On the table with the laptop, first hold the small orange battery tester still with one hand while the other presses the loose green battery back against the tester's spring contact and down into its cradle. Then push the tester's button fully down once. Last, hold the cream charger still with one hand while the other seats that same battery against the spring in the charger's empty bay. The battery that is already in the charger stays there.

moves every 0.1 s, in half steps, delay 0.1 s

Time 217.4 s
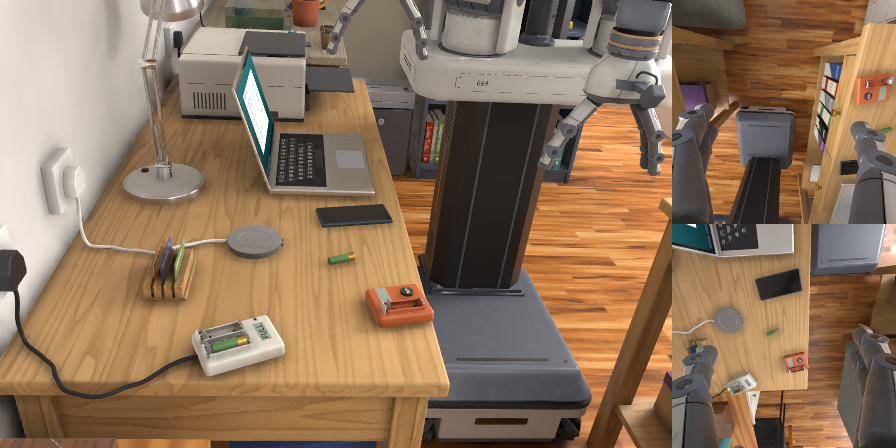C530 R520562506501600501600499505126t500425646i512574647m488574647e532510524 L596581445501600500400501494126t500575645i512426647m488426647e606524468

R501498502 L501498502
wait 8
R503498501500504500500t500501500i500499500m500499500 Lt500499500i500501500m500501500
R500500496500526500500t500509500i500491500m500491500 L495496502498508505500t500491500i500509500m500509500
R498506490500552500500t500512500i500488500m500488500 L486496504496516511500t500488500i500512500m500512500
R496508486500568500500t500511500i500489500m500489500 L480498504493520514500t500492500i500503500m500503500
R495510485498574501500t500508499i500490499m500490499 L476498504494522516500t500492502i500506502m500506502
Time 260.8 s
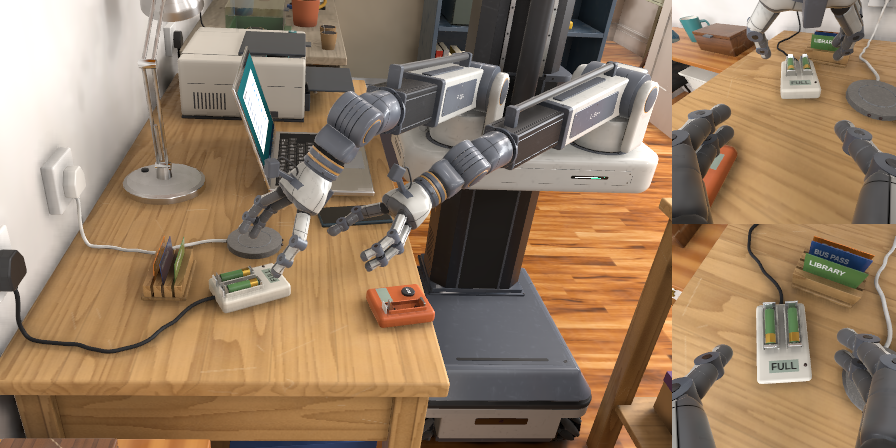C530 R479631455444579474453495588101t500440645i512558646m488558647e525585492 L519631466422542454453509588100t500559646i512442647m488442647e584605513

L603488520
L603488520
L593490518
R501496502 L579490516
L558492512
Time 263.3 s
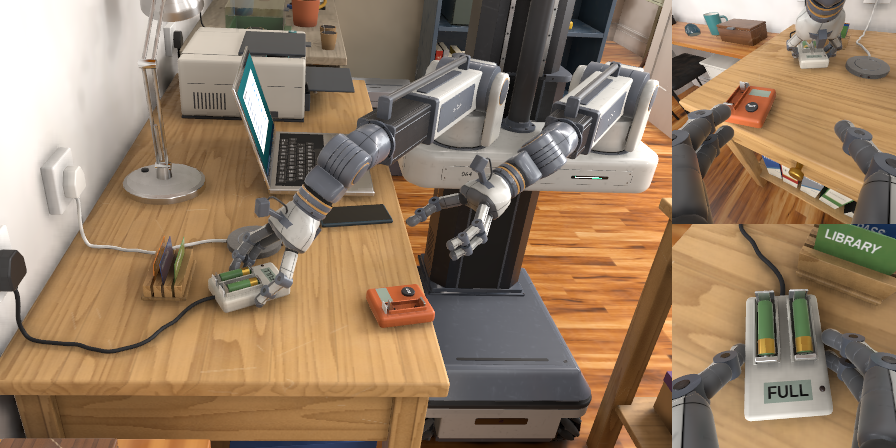C530 R473646453444579474452495587069t500458646i512543647m488543646e520597490 L548629472422542454453509588100t500559646i512442647m488442647e610602521

Rt500525495i500478495m500479497
Rt500522496i500481496m500483497
R501498497t500519497i500483497m500484498
R502498475t500518497i500484497m500486498
R502496451t500516498i500485498m500487499
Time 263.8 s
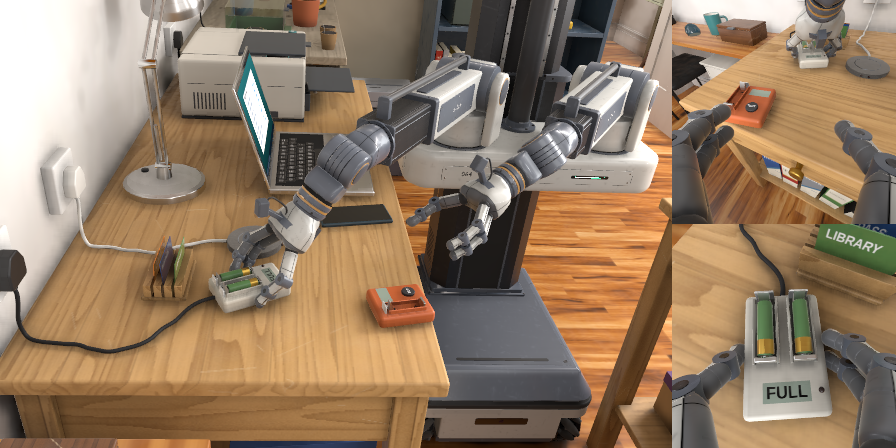C530 R473646451444579474452495587069t500457645i512543646m488543646e520597489 L548629472422542454453509588100t500559646i512442647m488442647e610602521

R503496431500502500500t500515498i500486498m500488499
R501496428498504501500t500514498i500487498m500489499
R503496427498504501500t500513499i500488499m500490500
R504496429t500513499i500489499m500491500
R502496429500502500500t500512499
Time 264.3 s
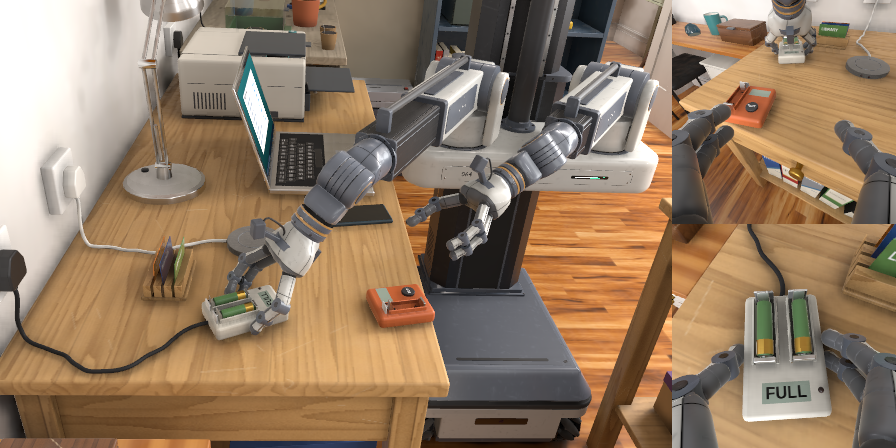C530 R473646433444579475454495589070t500456645i512543645m488543646e519597471 L548629472422542454453509588100t500559646i512442647m488442647e610602521

R503496433500502500500
R502496445
R502496460498502501500t500509499i500492499m500493499
R502496479t500503500i500497500m500498500
Rt500499500i500501501m500501501
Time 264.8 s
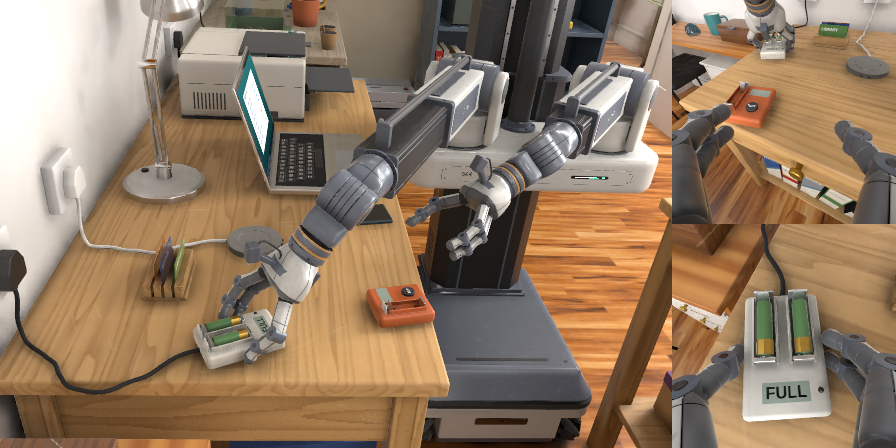C530 R473646420443579476456495589071t500455645i512543645m488543646e519597458 L548629472422542454453509588100t500559646i512442647m488442647e610602521

Rt500498500i500502501m500502501
R501496502t500497501i500503501m500503501
Rt500496500i500504500m500505500
Rt500490500i500511500m500513500
Rt500491500m500514500
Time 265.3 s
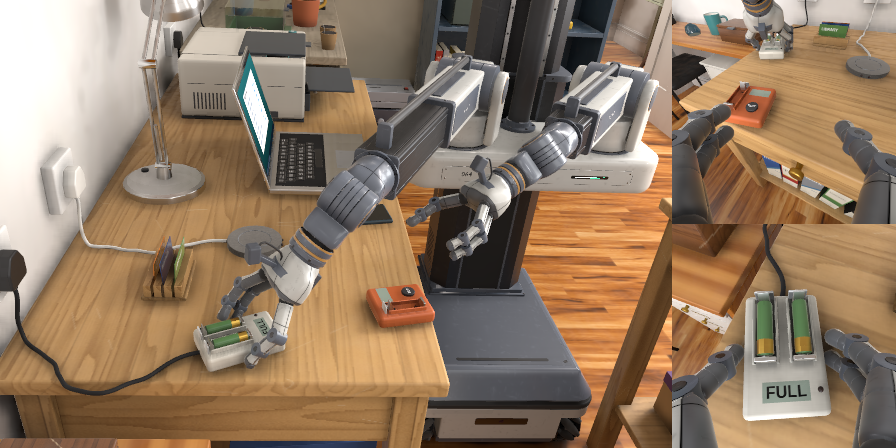C530 R474646420443579476455495589083t500449646i512550647m488550647e519597458 L548629472422542454453509588100t500559646i512442647m488442647e610602521

Rt500493500m500508500
Rm500501500
hold
hold
hold
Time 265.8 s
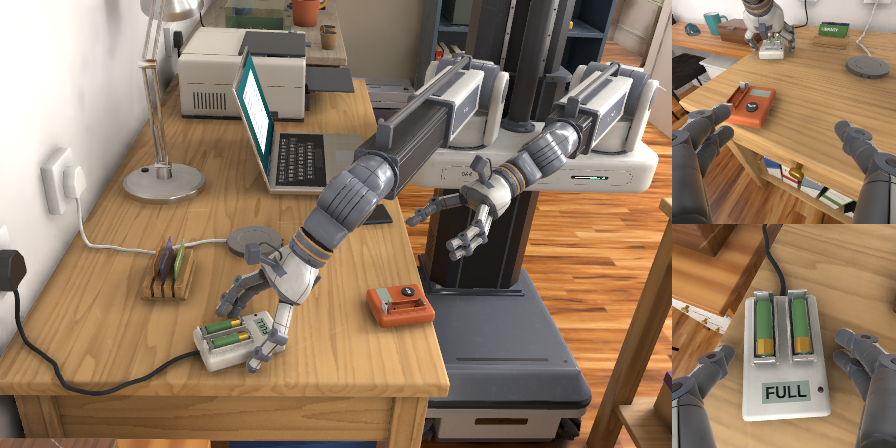C530 R473646420443579476455495589097t500443646i512556646m488557647e519597458 L548629472422542454453509588100t500559646i512442647m488442647e610602521

hold
R503492501
R509476505
R514458507
R517446508
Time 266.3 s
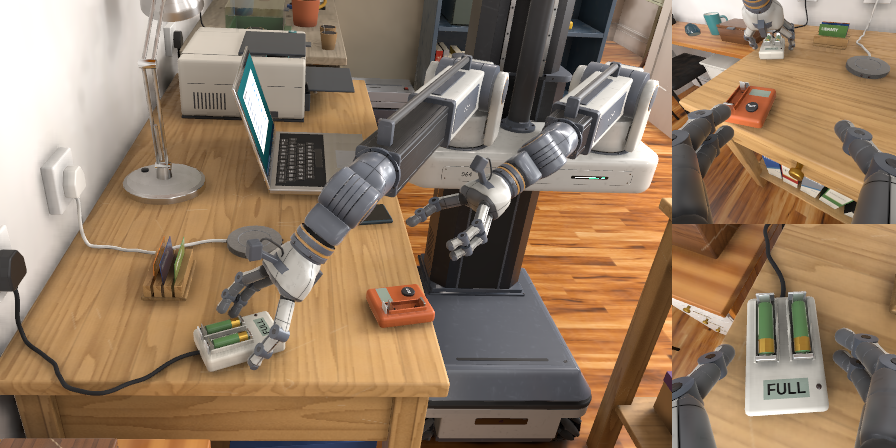C530 R475642421443579476455495589097t500443646i512556646m488557647e520593458 L548629472422542454453509588100t500559646i512442647m488442647e610602521

R514444507
R510442507
R507442506
R506442504
R506442504
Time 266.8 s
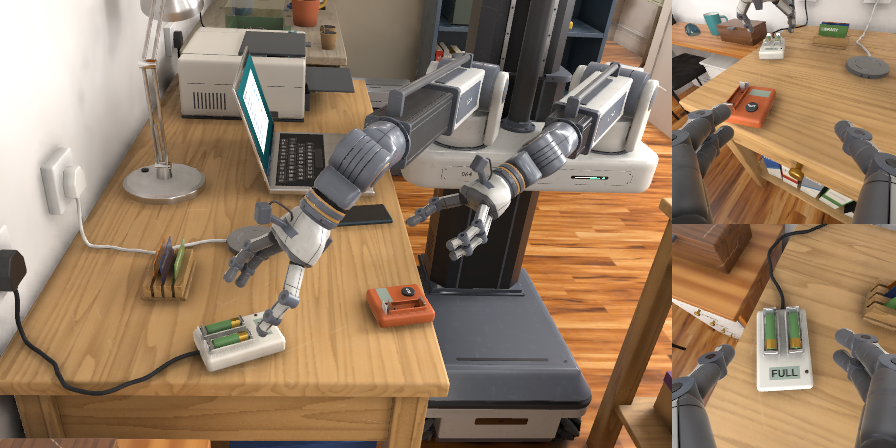C530 R477628422443579476455495589097t500443646i512556646m488557647e522582459 L548629472422542454453509588100t500559646i512442647m488442647e610602521

R503442503
R503446503
R503464503
hold
hold
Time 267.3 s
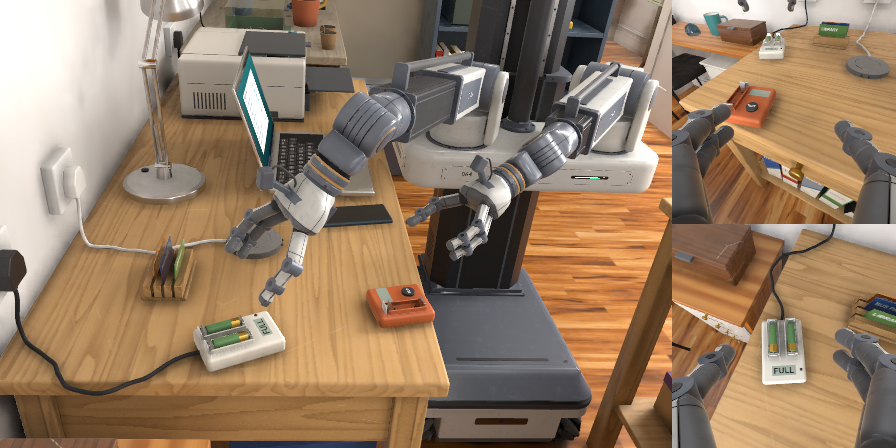C530 R478619422443579476455495589097t500443646i512556646m488557647e522573460 L548629472422542454453509588100t500559646i512442647m488442647e610602521

hold
hold
hold
hold
hold
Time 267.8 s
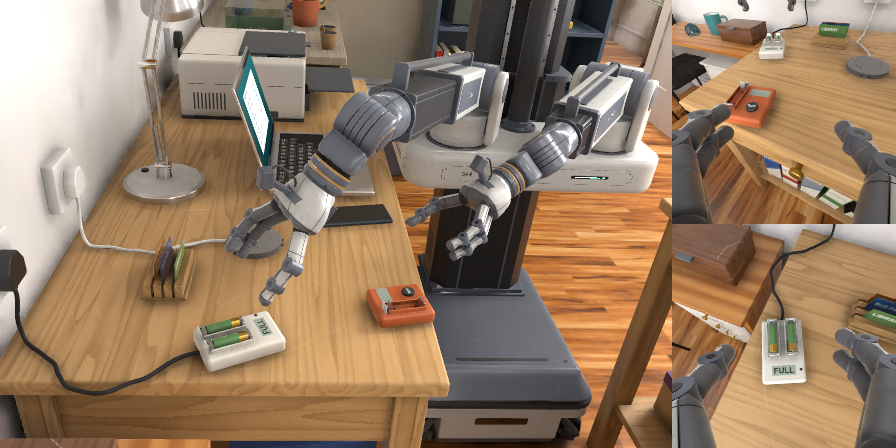C530 R478619422443579476455495589097t500443646i512556646m488557647e523573460 L548629472422542454453509588100t500559646i512442647m488442647e610602521

hold
hold
hold
hold
hold
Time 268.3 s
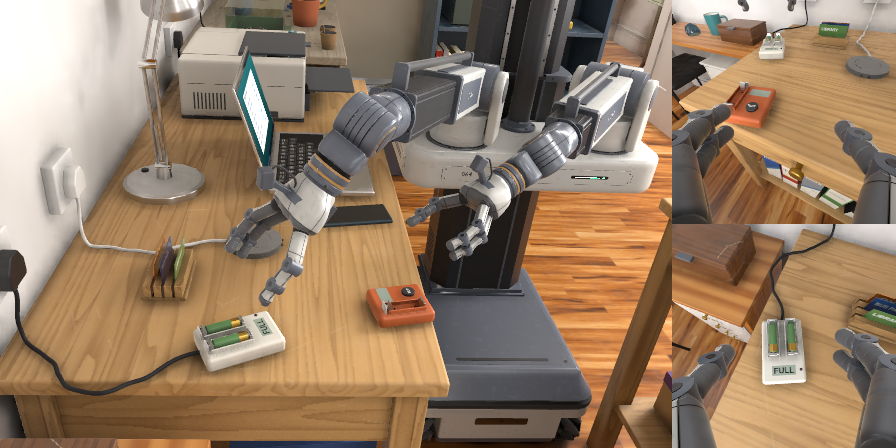C530 R478619422443579476455495589097t500443646i512556646m488557647e523573460 L548629472422542454453509588100t500559646i512442647m488442647e610602521

hold
hold
hold
hold
hold
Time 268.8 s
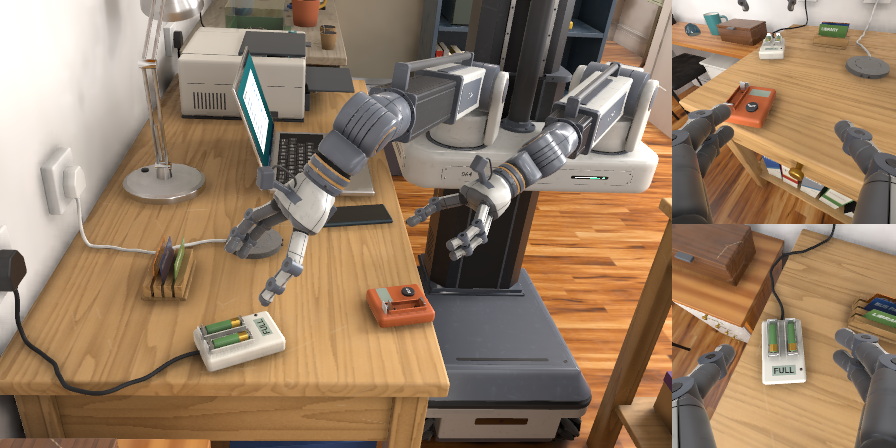C530 R478619422443579476455495589097t500443646i512556646m488557647e523573460 L548629472422542454453509588100t500559646i512442647m488442647e610602521

done
